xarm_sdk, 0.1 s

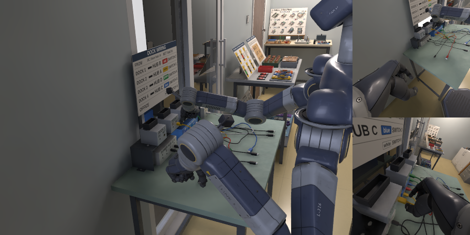R 676 -303 156, 40 -9 -91, -3 -100 8, 9, tips 15 30 124, 15 64 126, 6 43 73, -10 41 66, -21 39 59. L 364 302 273, -16 -34 -93, -91 42 0, 14, tips 15 -26 124, 16 -68 126, 6 -43 74, -10 -41 66, -21 -39 59. Base. Camera 119 891 714, 41 -83 -38, -90 -42 -6
right.set_servo_cartesian([676.4, -303.4, 156.5, 175.0, -23.8, 0.1])
right.set_gripper_position(83)
right.move_thumb(14.8, 29.6, 124.2)
right.move_index(15.0, 64.5, 125.8)
right.move_middle(6.3, 43.4, 73.3)
right.move_ring(-9.9, 40.8, 65.8)
right.move_little(-21.2, 39.5, 59.0)
left.set_servo_cartesian([363.9, 301.6, 273.1, -179.8, -22.1, -114.9])
left.set_gripper_position(125)
left.move_thumb(14.5, -26.5, 124.2)
left.move_index(15.5, -67.9, 125.8)
left.move_middle(6.0, -43.3, 74.3)
left.move_ring(-9.7, -40.6, 65.6)
left.move_little(-21.0, -39.4, 59.3)
base.move(0.0, 0.0, 0.0)

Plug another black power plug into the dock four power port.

right.set_servo_cartesian([645.1, -315.8, 171.1, 175.2, -24.1, 3.1])
right.move_thumb(14.9, 29.7, 124.2)
right.move_index(14.8, 64.9, 125.9)
right.move_middle(6.1, 43.5, 73.6)
right.move_ring(-9.9, 40.1, 65.8)
right.move_little(-20.8, 39.5, 59.4)
left.set_servo_cartesian([363.7, 301.9, 273.1, -179.8, -22.0, -114.9])
left.move_thumb(14.7, -26.8, 124.2)
left.move_index(15.4, -68.1, 125.8)
left.move_middle(5.9, -43.5, 74.0)
left.move_ring(-9.7, -40.6, 65.5)
left.move_little(-20.8, -39.4, 59.4)
base.move(0.1, 0.1, 0.0)
